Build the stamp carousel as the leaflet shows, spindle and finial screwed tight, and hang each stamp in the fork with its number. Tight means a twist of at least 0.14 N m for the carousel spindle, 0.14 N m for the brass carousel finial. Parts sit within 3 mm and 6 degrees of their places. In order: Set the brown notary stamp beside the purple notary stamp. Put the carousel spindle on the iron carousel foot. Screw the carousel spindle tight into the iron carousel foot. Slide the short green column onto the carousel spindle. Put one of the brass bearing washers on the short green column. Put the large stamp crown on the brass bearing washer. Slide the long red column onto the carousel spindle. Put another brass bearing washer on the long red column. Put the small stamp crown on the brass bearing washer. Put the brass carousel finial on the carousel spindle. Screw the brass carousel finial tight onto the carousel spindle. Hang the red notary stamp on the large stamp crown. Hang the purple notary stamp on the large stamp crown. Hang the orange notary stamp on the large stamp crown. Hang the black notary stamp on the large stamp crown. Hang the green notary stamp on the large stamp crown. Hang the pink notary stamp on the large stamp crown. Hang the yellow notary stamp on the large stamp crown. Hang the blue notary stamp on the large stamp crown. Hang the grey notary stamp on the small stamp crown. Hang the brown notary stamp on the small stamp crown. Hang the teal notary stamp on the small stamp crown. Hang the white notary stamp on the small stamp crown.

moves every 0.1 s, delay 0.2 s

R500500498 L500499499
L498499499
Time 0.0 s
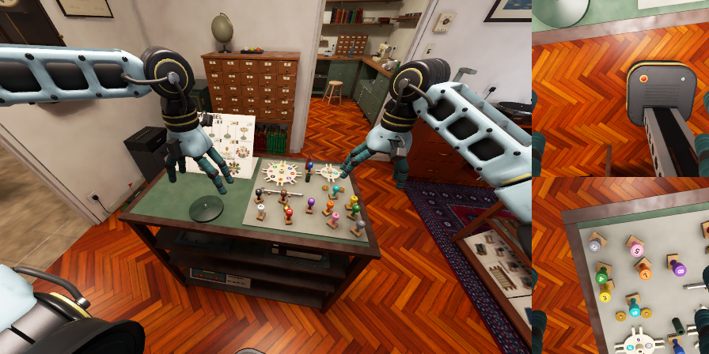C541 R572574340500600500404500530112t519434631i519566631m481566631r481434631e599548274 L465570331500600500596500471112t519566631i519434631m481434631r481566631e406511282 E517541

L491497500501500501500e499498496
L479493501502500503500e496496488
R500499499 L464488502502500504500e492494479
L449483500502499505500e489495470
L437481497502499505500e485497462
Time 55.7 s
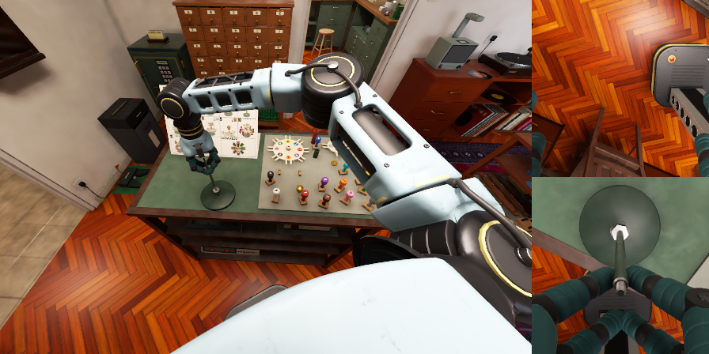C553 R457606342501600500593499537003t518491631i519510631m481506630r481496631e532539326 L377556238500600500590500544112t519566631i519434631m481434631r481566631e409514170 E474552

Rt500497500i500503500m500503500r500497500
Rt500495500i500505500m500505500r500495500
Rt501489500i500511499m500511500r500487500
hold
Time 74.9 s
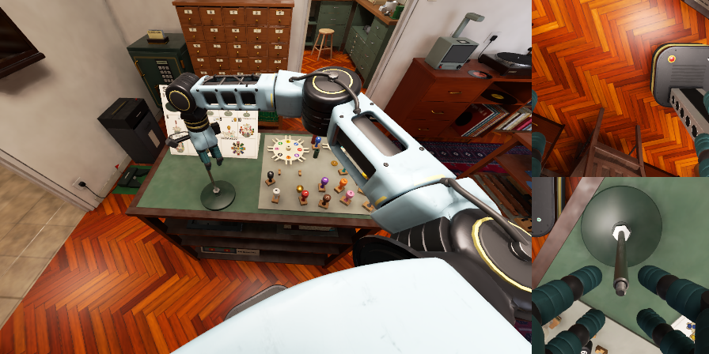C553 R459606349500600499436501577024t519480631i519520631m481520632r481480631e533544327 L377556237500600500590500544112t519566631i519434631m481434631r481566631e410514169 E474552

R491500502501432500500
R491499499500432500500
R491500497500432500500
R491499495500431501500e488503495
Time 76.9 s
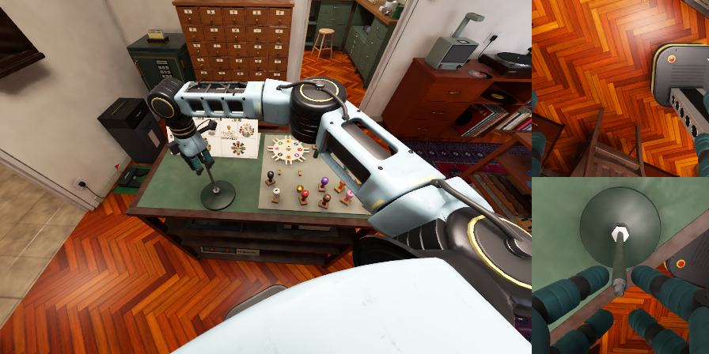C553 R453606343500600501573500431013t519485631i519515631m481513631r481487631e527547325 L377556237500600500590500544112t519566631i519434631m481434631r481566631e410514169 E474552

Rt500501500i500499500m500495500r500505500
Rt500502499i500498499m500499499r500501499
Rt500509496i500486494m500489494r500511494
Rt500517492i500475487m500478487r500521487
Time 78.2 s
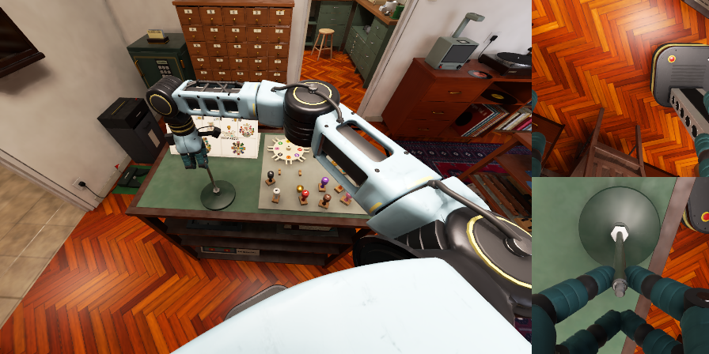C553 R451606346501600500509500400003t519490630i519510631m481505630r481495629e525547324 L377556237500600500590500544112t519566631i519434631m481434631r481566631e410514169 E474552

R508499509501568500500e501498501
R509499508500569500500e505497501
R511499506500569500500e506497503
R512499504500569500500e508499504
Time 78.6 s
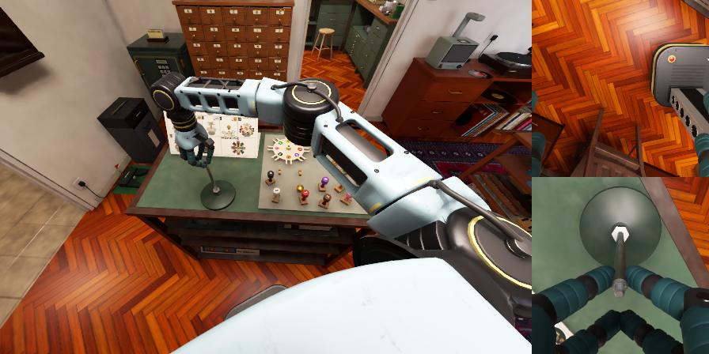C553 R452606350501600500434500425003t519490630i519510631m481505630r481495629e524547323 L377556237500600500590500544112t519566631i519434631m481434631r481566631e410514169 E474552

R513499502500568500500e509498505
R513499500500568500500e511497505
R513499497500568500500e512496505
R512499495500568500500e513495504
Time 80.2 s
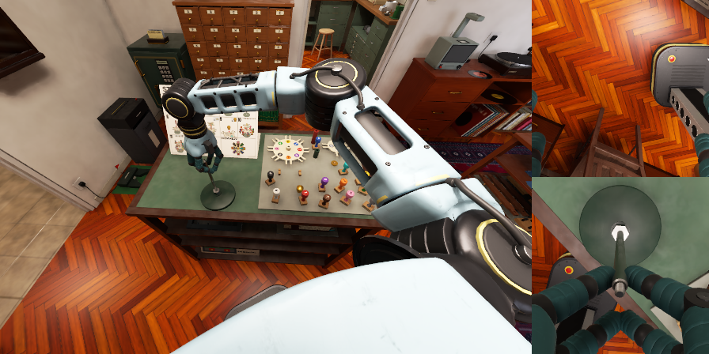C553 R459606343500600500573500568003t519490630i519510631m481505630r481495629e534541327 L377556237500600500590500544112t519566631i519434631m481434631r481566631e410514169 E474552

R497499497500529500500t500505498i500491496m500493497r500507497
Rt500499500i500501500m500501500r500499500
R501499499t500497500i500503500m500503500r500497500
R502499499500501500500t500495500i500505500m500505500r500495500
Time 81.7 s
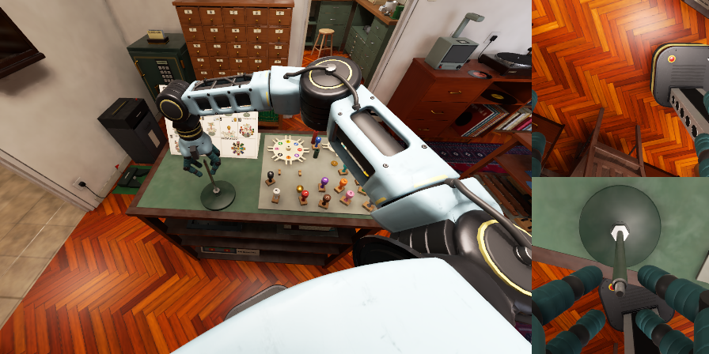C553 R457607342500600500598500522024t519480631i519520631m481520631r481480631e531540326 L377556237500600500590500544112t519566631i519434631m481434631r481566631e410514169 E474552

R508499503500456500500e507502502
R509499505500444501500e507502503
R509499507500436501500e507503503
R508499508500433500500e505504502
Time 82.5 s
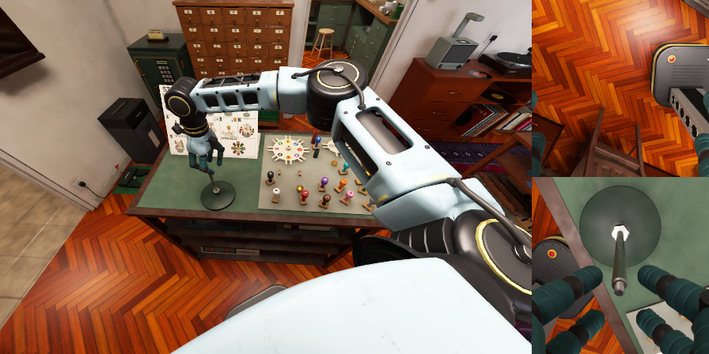C553 R460606345500600500532500595024t519480631i519520631m481520631r481480631e535542327 L377556237500600500590500544112t519566631i519434631m481434631r481566631e409514169 E474552

R497500509500432501500e491505498
R496499508500432501500e491503497
R494499507500431500500
R493499506501431500500
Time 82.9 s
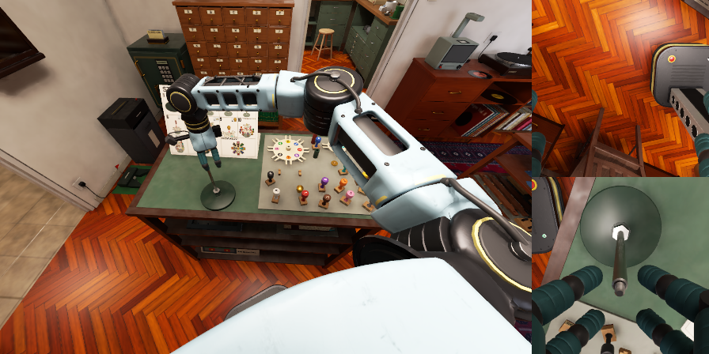C553 R460606349500600499453500588024t519480631i519520631m481520631r481480631e533544327 L377556237500600500590500544112t519566631i519434631m481434631r481566631e409514169 E474552

R491500503500432500500
R490500501500432501500e486504494
R491500499500432500500e486502493
R491499497501431501500e487502495
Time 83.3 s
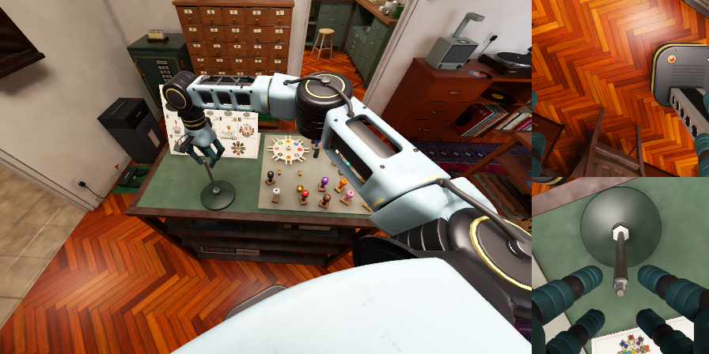C553 R457606351500600499404500527024t519480631i519520631m481520631r481480631e529546326 L377556237500600500590500544112t519566631i519434631m481434631r481566631e410514169 E474552

R492499495501431500500e488504495
R493499493500432500500e491503495
R494499491500432500500e493502496
R496500490500432500500e496500497
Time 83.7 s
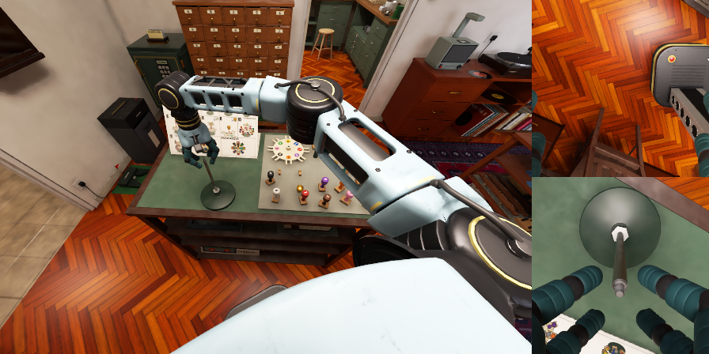C553 R454606350501600499414500448024t519480631i519520631m481520631r481480631e525547324 L377556237500600500590500544112t519566631i519434631m481434631r481566631e410514169 E474552

R498500489500431501500
R500499489500432501500
R502499489500432501500
R504499489500434500500e505499502
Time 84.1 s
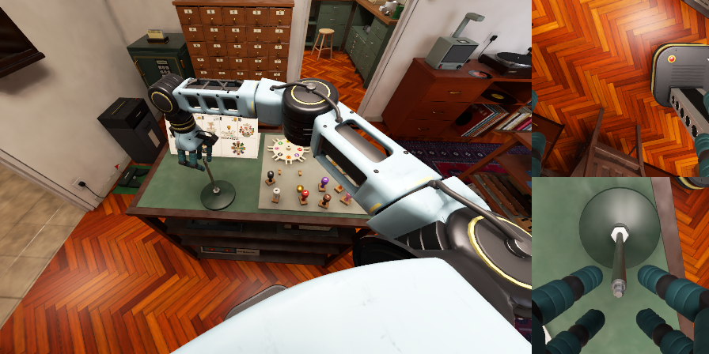C553 R452606348501600500468500405024t519480631i519520631m481520631r481480631e524547323 L377556237500600500590500544112t519566631i519434631m481434631r481566631e410514169 E474552

R505500491500442500500
R506499493500453500500t500504500i500494500m500495500r500505500
R504499496500471500500
R503499498500486500500t500504500m500495500r500505500
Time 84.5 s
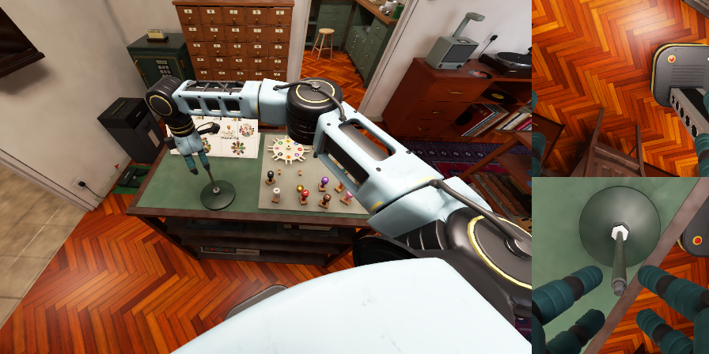C553 R452606344501600500553500415024t519480631i519520631m481520631r481480631e526547324 L377556237500600500590500544112t519566631i519434631m481434631r481566631e410514169 E474552

Rt500504500i500494500m500495500r500505500
Rt500504500i500494500m500495500r500505500
Rt500504500i500494500m500495500r500505500
Rt500504500i500499500m500495500r500505500
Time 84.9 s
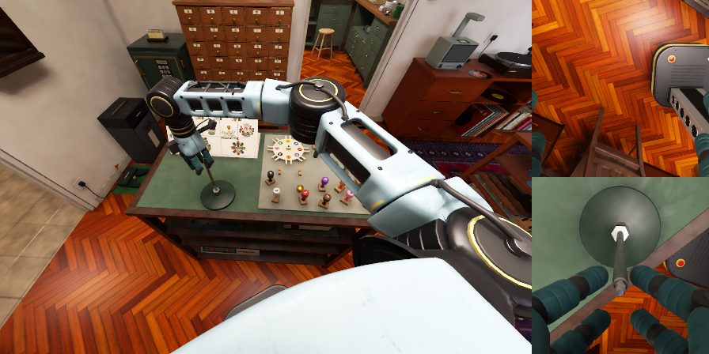C553 R453606343501600500573500431013t519485631i519514631m481515631r481485631e527547325 L377556237500600500590500544112t519566631i519434631m481434631r481566631e410514169 E474552

Rt500504500m500495500r500505500
Rt500499500m500495500r500505500
Rm500495500r500505500
R502500499t500507497i500486494m500490495r500510495
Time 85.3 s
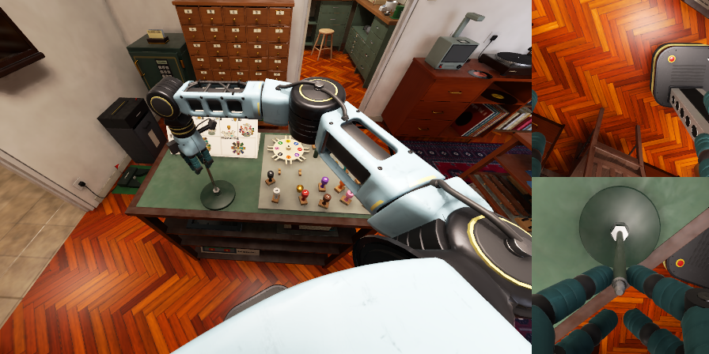C553 R453606343501600500573500431008t519488631i519512632m481509631r481491631e527547325 L377556237500600500590500544112t519566631i519434631m481434631r481566631e410514169 E474552

Rt500516493i500475487m500479488r500520488
R501500500500502500500t500522489i500468480m500472480r500528480
R500499501500512500500
R499499503500525500500r500526482
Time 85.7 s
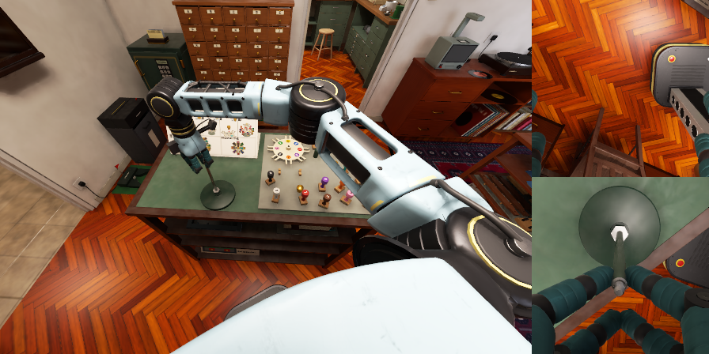C553 R453606343501600500573500431004t519489630i519510631m481505631r481495630e527547325 L377556237500600500590500544112t519566631i519434631m481434631r481566631e410514169 E474552

R498499505500543500500
R498499508501556500500t500517492i500472484m500476485r500523485e491500496
R499499509501564500500t500518490i500470482m500475483r500525483e492499496
R501499510501567500500t500519490i500469481m500473482r500526482e494496496
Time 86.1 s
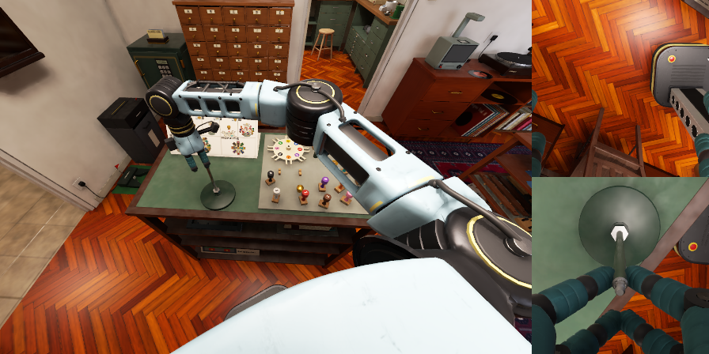C553 R452606344501600500553499415003t519490630i519510631m481505630r481495630e526548324 L377556237500600500590500544112t519566631i519434631m481434631r481566631e410514169 E474552

R504499510500568500500
R506499510500569500500
R508499509500569500500
R509499508501569500500e504497501
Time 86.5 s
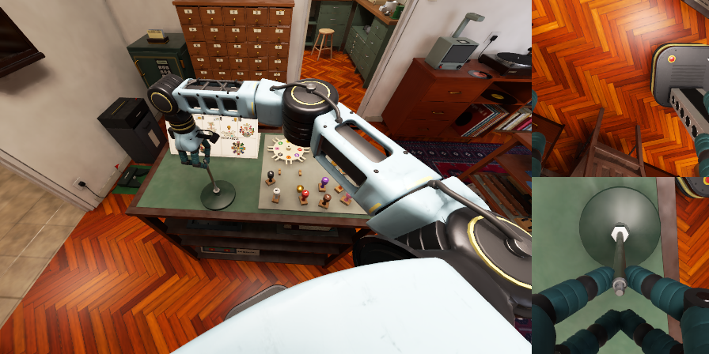C553 R452606348501600500469500405003t518490630i519509631m481505630r481495630e524547323 L377556237500600500590500544112t519566631i519434631m481434631r481566631e410514169 E474552

R511499506501568500500
R512499504501568500500
R513499501500568500500
R513499499500568500500e511498505
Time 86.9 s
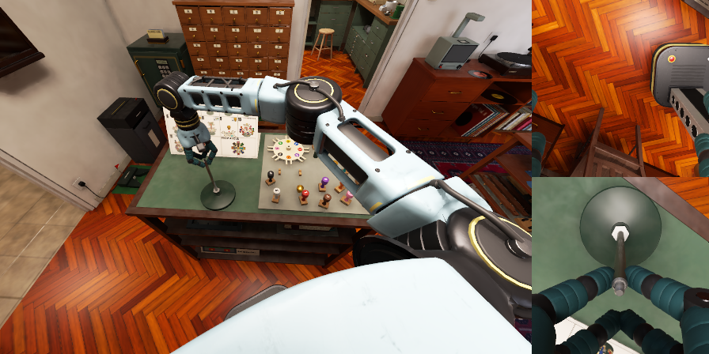C553 R454606351501600500410500457003t518490630i519510631m481505630r481495630e525546324 L377556237500600500590500544112t519566631i519434631m481434631r481566631e410514169 E474552

R513499497500568500500e511496505
R512499495500568500500e512495504
R511500493500569500500e511493503
R510500491500569501500
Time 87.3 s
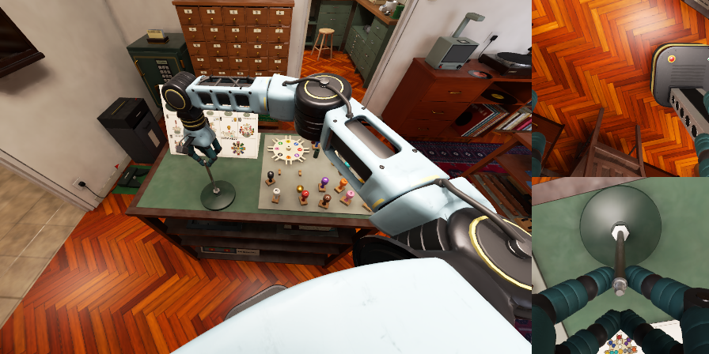C553 R458607351500600500407500535003t518490630i519510631m481505630r481495630e530546326 L377556237500600500590500544112t519566631i519434631m481434631r481566631e410514169 E474552

R508499490500569500500
R506499489499568500500
R503499488499568500500e503495500
R501500488500568500500e500493499
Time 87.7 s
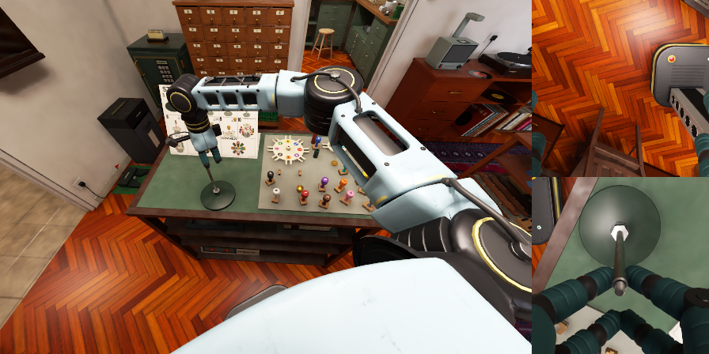C553 R460606348500600500462500592003t518490630i519510631m481505630r481495630e534544327 L377556237500600500590500544112t519566631i519434631m481434631r481566631e409514169 E474552

R499499488500568500500e498492498
R497499489500568500500
R495500490500569500500
R494500492500567500500
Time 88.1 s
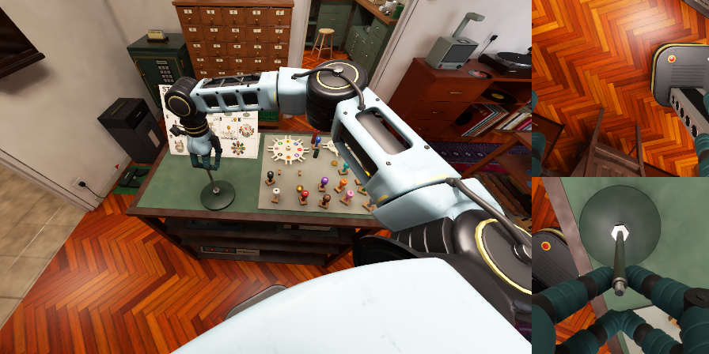C553 R460606345500600500540500592003t518490630i519510631m481505630r481495630e534542327 L377556237500600500590500544112t519566631i519434631m481434631r481566631e409514169 E474552

R494499494500559501500e490496497
R494499497500547501500t501515493i499476486m500479487r500521487
R496499499500529500500t500505498i500492496m500493496r500507496
R498499501500514500500t500498500i500502500m500501500r500499500
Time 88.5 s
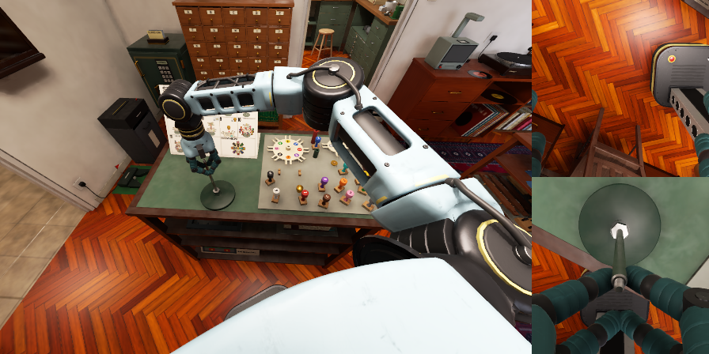C553 R458606342500600500592500540002t517491630i519509631m481505630r481495630e532541327 L377556237500600500590500544112t519566631i519434631m481434631r481566631e409514170 E474552

Rt500496500i500504500m500503500r500497500
Rt500494500i500505500m500505500r500495500
Rt501489500i500510499m500512500r500489500
Rt501491501i500509500r500489501
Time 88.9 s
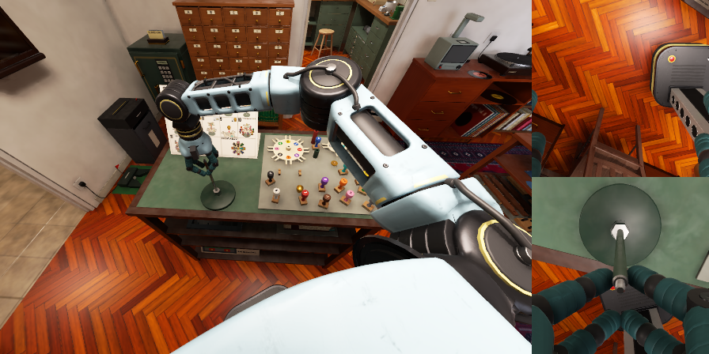C553 R457606342500600500598500522008t517488630i519512631m481507631r481492630e531540326 L377556238500600500590500544112t519566631i519434631m481434631r481566631e409514170 E474552

Rt501495501i500506500m500509501r500491501
Rt501500501
Ri500499500r500497500
Ri500499500
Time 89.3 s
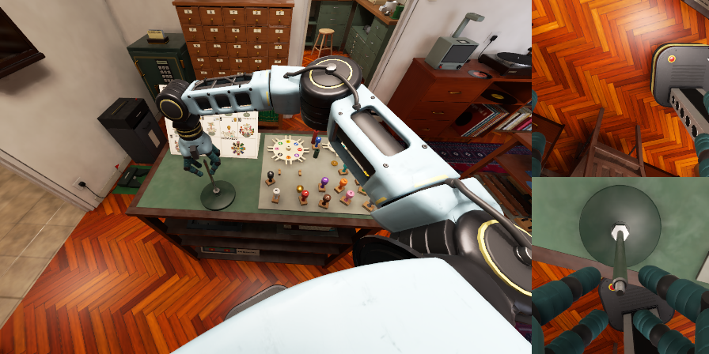C553 R457606342500600500597500522025t518479631i519520631m481518631r481482631e531540326 L377556237500600500590500544112t519566631i519434631m481434631r481566631e410514169 E474552

Rm500501500
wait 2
Re501507501
R501500499e501523504
Re502536505
Re502542503 Le500497500
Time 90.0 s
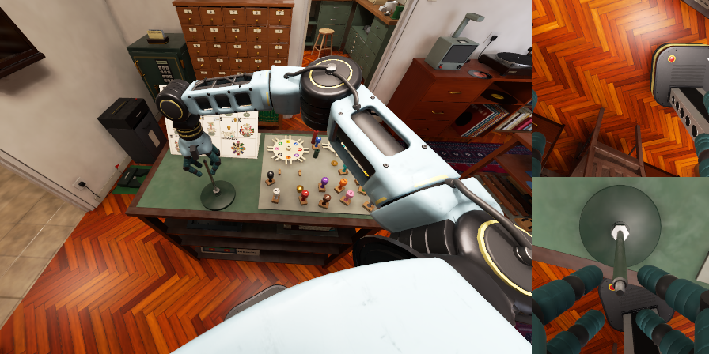C553 R457606342500600500597500522023t519480631i519520631m481520631r481480631e531540326 L377556237500600500590500544112t519566631i519434631m481434631r481566631e410514169 E474552

Re499544500
Re497546496
Re494546492
Re491542489
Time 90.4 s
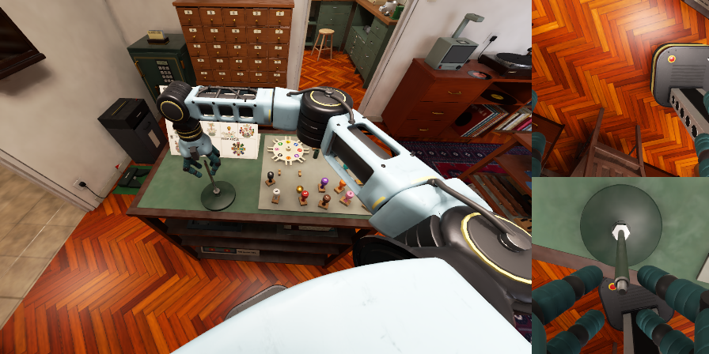C553 R457607342500600500597500523023t519480631i519520631m481520631r481480631e532553327 L377557237500600500590500544112t519566631i519434631m481434631r481566631e410514169 E474552

Re488541485
R502500500501501500500e486537483
Re489525487
R502500499
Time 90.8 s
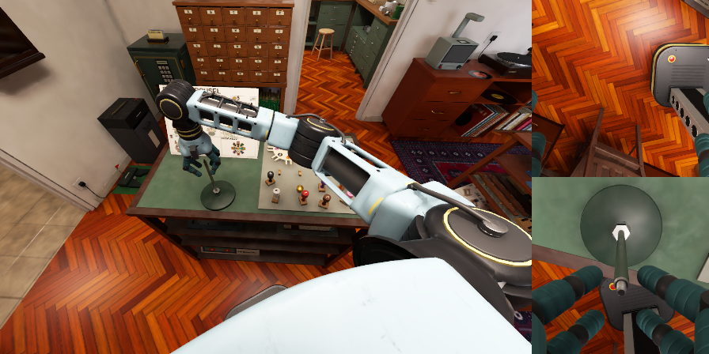C553 R457606342500600500597500523023t519480631i519520631m481520631r481480631e530568324 L377556237500600500590500544112t519566631i519434631m481434631r481566631e410514169 E474552

hold
hold
hold
R502490499
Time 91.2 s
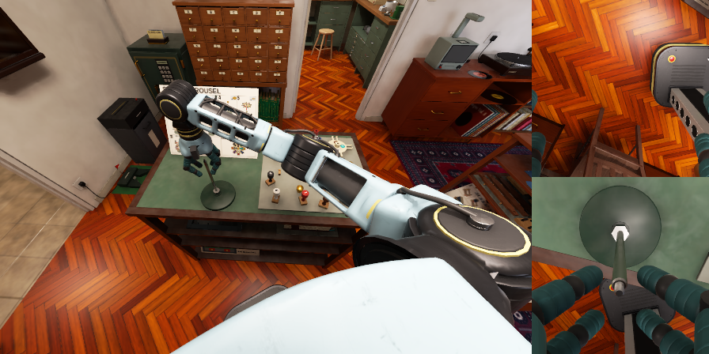C553 R457606342500600500598500522023t519480631i519520631m481520631r481480631e528574321 L377556237500600500590500544112t519566631i519434631m481434631r481566631e410514169 E474552

R501480499
R501468500
R502461500500499500500t500494500i500506500m500506500r500495500
R506458501503494501500t500493500i500508500m500507500r500493500e501477507
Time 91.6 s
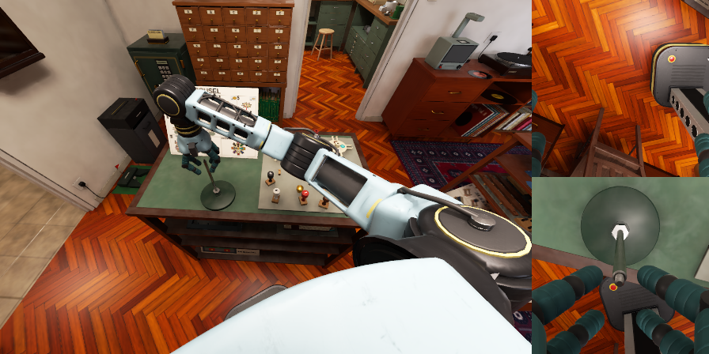C553 R457604342500600501598500522023t519480631i519520631m481520631r481480631e527573321 L377556237500600500590500544112t519566631i519434631m481434631r481566631e410514169 E474552

R511462503507488502500i500507500e511478511
R518479506512479504500e531483517
R523499508516472507500e549491519
R528516508517468509500e560504516
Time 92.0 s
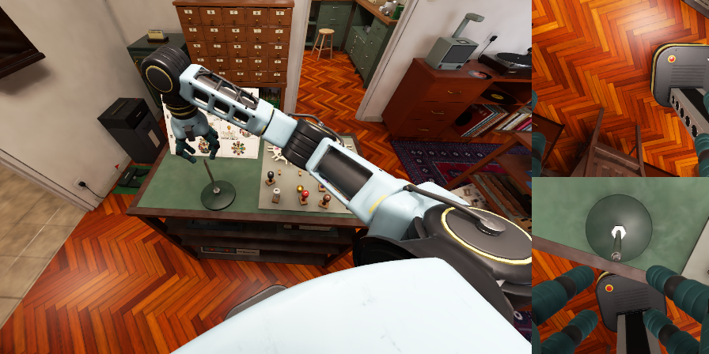C553 R459589343498600506595500530036t519474631i519526631m481526631r481474631e528566323 L377556237500600500590500544112t519566631i519434631m481434631r481566631e410514169 E474552

R530524508517466511500e567513510
R528527507515465512500
R523527506514465514500
R517527504513465516500e561527488
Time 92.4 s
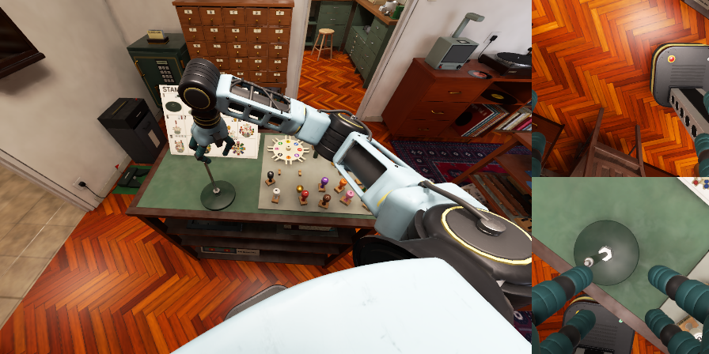C553 R467594346482596523578500563038t519473631i519527631m481527631r481473631e546566329 L377556237500600500590500544112t519566631i519434631m481434631r481566631e410514169 E474552

R512527503512466518500e556524484
R506527503510466519500
R501527502508466520500
R496529502505465521500
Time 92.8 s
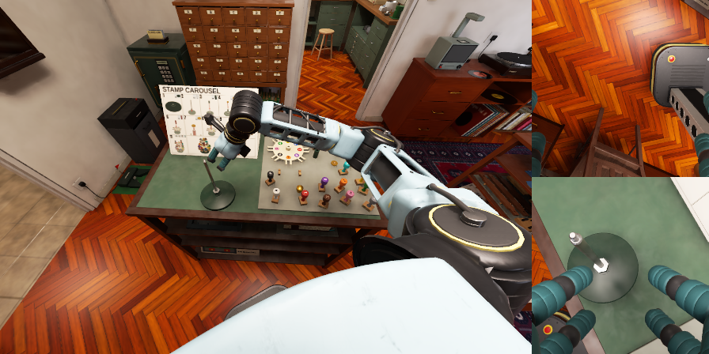C553 R471603348455586523546500589038t519473631i519527631m481527631r481473631e567574326 L377556237500600500590500544112t519566631i519434631m481434631r481566631e409514169 E474552

R492531502503466521500
R489535503502468521500
R485540503500471520500
R482544501499477516500
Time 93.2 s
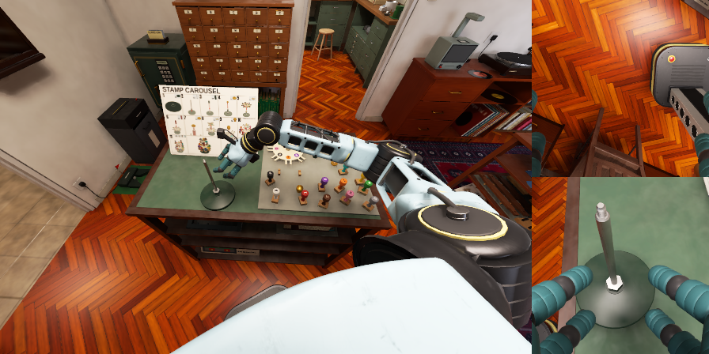C553 R468613348431572504506501600038t519473631i519527631m481527631r481473631e578580321 L377556238500600500590500544112t519566631i519434631m481434631r481566631e409514169 E474552

R479547499499485512500
R478548496500492507500
R478547494500497503500
R479543494
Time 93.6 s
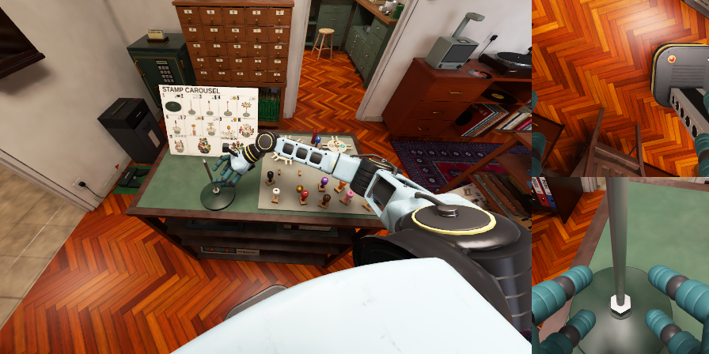C553 R462628348421558483480500598038t519473631i519527631m481527631r481473631e572589317 L377556237500600500590500544112t519566631i519434631m481434631r481566631e409514169 E474552

R482537494
R489525496
hold
R499504499
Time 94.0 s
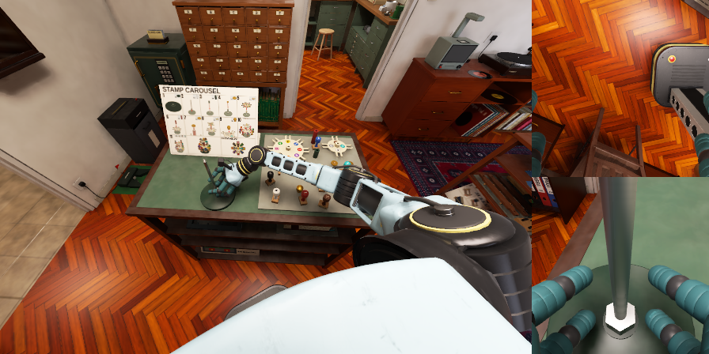C553 R455642346420557482478500597038t519473631i519527631m481527631r481473631e563596315 L377556237500600500590500544112t519566631i519434631m481434631r481566631e409514169 E474552

hold
hold
hold
R501499500500502500500
R501498500500504500500t500505500i500495500m500494500r500505500
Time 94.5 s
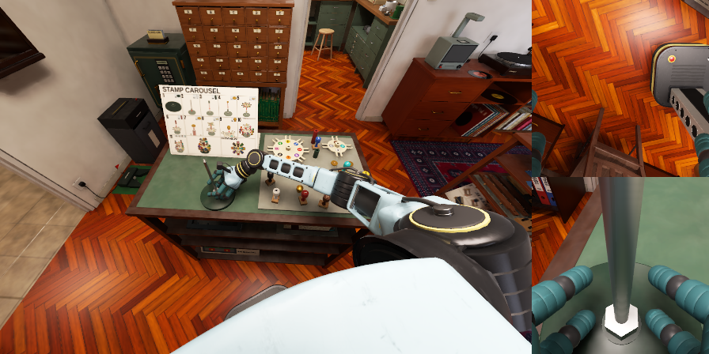C553 R454644346420557482478500598038t519473631i519527631m481527631r481473631e560597314 L377556237500600500590500544112t519566631i519434631m481434631r481566631e409514169 E474552

R502499500500504500500
Rt500505500
Rt500505500i500495500m500494500r500505500
Rt500505500i500495500m500494500r500505500
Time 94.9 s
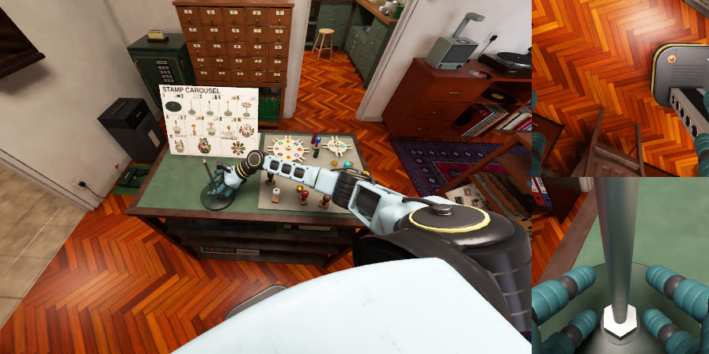C553 R454644346420558485482500598032t519477631i519524631m481523631r481476631e562597314 L377556237500600500590500544112t519566631i519434631m481434631r481566631e409514169 E474552

Rt500505500m500494500
Rt500505500i500495500m500494500r500505500
Rt500505500i500495500m500500499r500500501
Rt500505500m500500499r500499500
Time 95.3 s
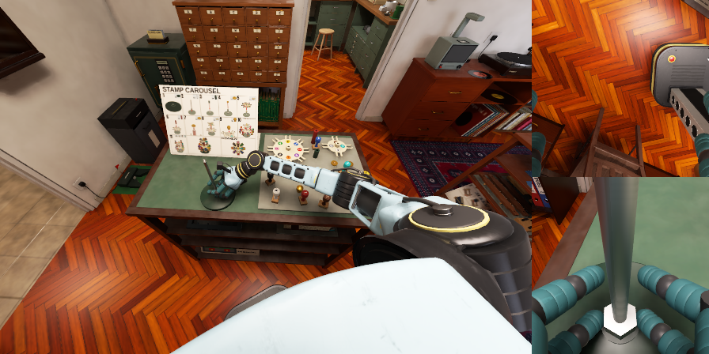C553 R454644346419557486482500598021t519482631i519519631m481518632r481481631e562597314 L377556237500600500590500544112t519566631i519434631m481434631r481566631e409514169 E474552

Rt500505500i500495500
Ri500495500r500500499
Rt500501500i500498500r500502500
Rt500504498i500495498m500492498r500509498
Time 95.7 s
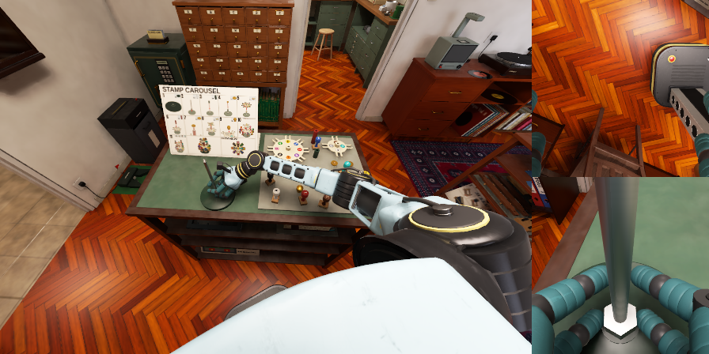C553 R454644346419558486482500598010t519488631i519514631m481519631r481480631e562597314 L377556237500600500590500544112t519566631i519434631m481434631r481566631e409514169 E474552

Rt500509495i500487494m500483494r500517494
Rt500514493i500479489m500475489r500525489
Rt500512494i500481490m500474488r500525488
Rt500508496i500487493m500478490r500521490
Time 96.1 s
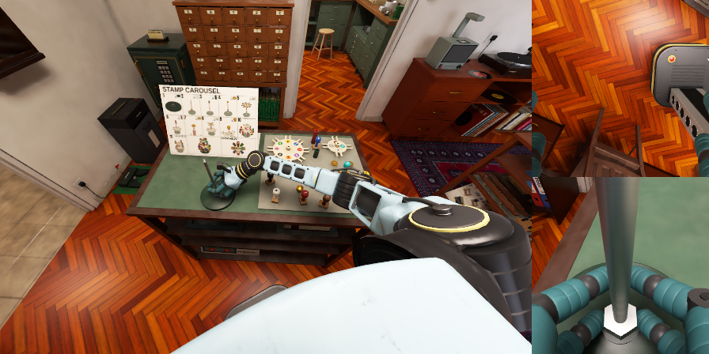C553 R454644346419557485482500598003t519491630i519511630m481518631r481482631e562597314 L377556237500600500590500544112t519566631i519434631m481434631r481566631e409514169 E474552

Rt500501499i500498498m500488495r500511495
Rt500496502i500505502m500496499r500504499
Rt500495501i500505501r500504499
hold
Rt500504498i500494497m500486495r500514495
Rt500512495i500483492m500477490r500523490
